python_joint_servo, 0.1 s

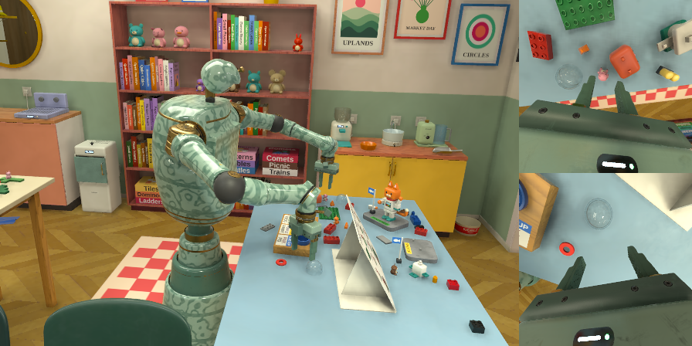R joints 82 43 -95 93 105 -91 26, 491 -229 880, 0 0 -100, 81 -59 0, 77. L joints 63 65 -72 79 106 -91 -62, 470 479 864, -1 0 -100, -98 20 1, 36. Torso joints 349. Base. Camera 684 -1468 1590, -26 91 -33, 96 28 2
right.servo_j([1.425, 0.748, -1.650, 1.632, 1.837, -1.589, 0.446])
right.gripper.move(0.077)
left.servo_j([1.103, 1.138, -1.255, 1.380, 1.846, -1.581, -1.077])
left.gripper.move(0.036)
torso.move(0.349)
base.move(0.000, 0.000, 0.000)

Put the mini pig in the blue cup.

left.servo_j([1.088, 1.139, -1.248, 1.345, 1.834, -1.553, -1.115])
